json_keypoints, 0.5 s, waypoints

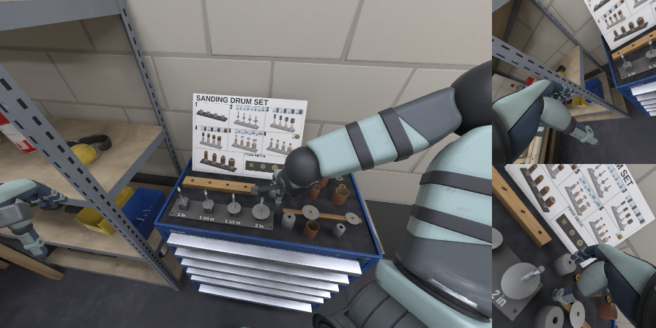R 421 -262 93, 2 1 -100, 89 -46 1, 65, tips 13 0 104, 20 78 106, 5 78 106, -8 34 56. L 399 198 272, 1 -1 -100, -100 0 -1, 81, tips 13 10 103, 18 -89 104, 3 -89 105, -11 -90 102. Base. Camera 130 -33 549, 67 -29 -68, -39 -92 0
{"right": {"points": [419.0, -263.9, 212.8, 383.4, -242.7, 92.4, 459.4, -281.7, 93.4], "thumb": [12.5, 0.1, 104.4], "index": [20.0, 78.0, 105.6], "middle": [5.3, 78.1, 105.6], "ring": [-8.1, 33.5, 55.5]}, "left": {"points": [397.7, 199.1, 392.4, 348.6, 198.3, 272.0, 449.2, 198.0, 272.9], "thumb": [12.6, 10.3, 103.3], "index": [17.7, -89.0, 104.3], "middle": [3.4, -89.5, 105.3], "ring": [-10.6, -90.1, 102.1]}, "base": [0.0, 0.0, 0.000]}

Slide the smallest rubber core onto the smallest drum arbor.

{"right": {"points": [383.7, -326.3, 225.2, 341.7, -330.0, 104.9, 426.7, -319.8, 105.4], "thumb": [12.4, 0.3, 104.4], "index": [20.0, 78.2, 105.6], "middle": [5.3, 78.3, 105.6], "ring": [-8.2, 33.5, 55.6]}, "left": {"points": [397.0, 198.1, 392.8, 347.9, 197.4, 272.3, 448.5, 197.1, 273.3]}, "base": [0.0, 0.3, 0.000]}
